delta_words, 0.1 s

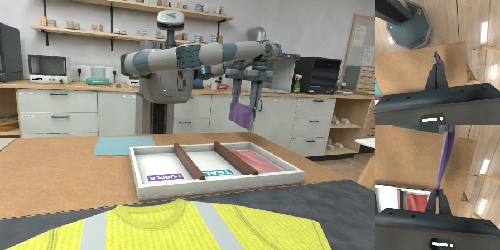R 318 151 1074, -1 100 0, 96 1 30, 8. L 266 150 1243, 0 100 1, 96 0 30, 3. Base. Camera 343, 1 23 97, 100 -6 0

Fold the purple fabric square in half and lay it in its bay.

R right 1 tipaway 0 close 4 L away 1 tipaway 0 open 2 B500498500
